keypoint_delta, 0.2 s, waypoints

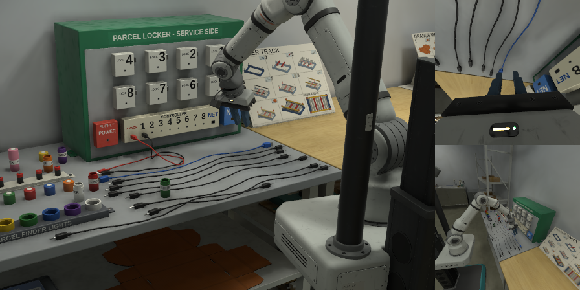R 86 507 1703, 26 89 39, -83 0 56, 24. Base. Camera 618, 1 33 95, 100 -2 0

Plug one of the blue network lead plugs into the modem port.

R555530563519500463541500485
